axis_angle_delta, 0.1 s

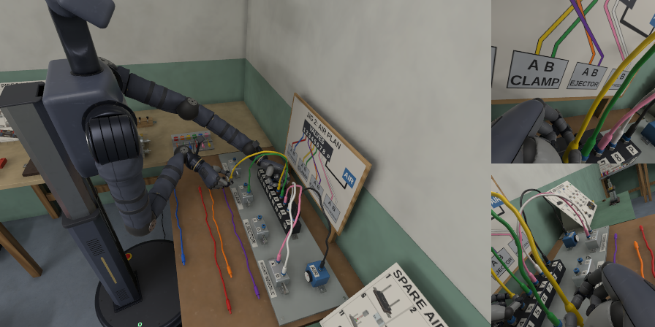R 429 -122 131, 86 -19 -48, -21 -98 0, 0, tips 20 35 106, 19 55 108, 7 44 63, -10 43 56, -22 42 51. L 602 -213 95, -29 -81 -51, -92 39 -9, 0, tips 19 -35 106, 19 -55 108, 7 -45 62, -10 -43 56, -22 -42 51. Base. Camera 97 -815 843, 38 68 -63, 89 -46 4

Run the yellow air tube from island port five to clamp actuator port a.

right position: 0.1 0.0 0.0; rotation: -0.06 0.98 0.19 0.1; thumb: 0.2 1.9 -1.0; index: 0.5 -1.9 -1.5; ring: 0.0 0.0 0.0; little: 0.0 0.0 0.0
left position: 0.0 0.2 -0.5; rotation: 0.88 0.33 0.34 0.3; gripper: 0.0; thumb: 0.1 -1.8 -0.9; index: 0.5 1.9 -1.5; middle: 0.0 0.0 0.0; ring: 0.0 0.0 0.0; little: 0.0 0.0 0.0
base: 0.0 0.0 0.0
